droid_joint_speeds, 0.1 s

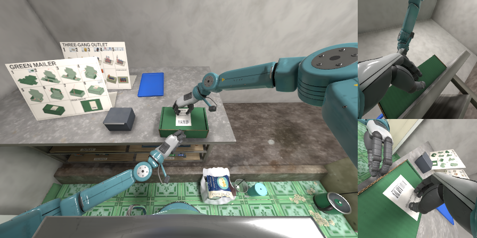R joints 103 17 -126 74 -36 27 111, 551 -23 938, 18 3 -98, 3 100 3, 30, tips 14 27 124, 20 74 126, 4 68 125. L joints 16 29 -61 105 95 22 -70, 427 -14 887, 63 -51 -59, -45 37 -81, 15, tips 16 -32 124, 21 -62 125, 5 -61 125. Torso joints 341. Base. Head 0 50. Camera 132 0 1392, 64 0 -77, 0 -100 0

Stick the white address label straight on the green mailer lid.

[0.17, 0.06, -0.17, 0.41, -0.05, -0.27, 0.17, 0.70, -0.002, 0.016, -0.006, -0.001, -0.032, -0.005, 0.000, 0.000, 0.000, 0.01, -0.01, 0.00, -0.01, 0.02, -0.01, -0.02, 0.84, 0.000, 0.000, 0.000, 0.000, 0.000, 0.000, 0.000, 0.000, 0.000, 0.000, 0.000, 0.000, 0.00, 0.00, 0.00]
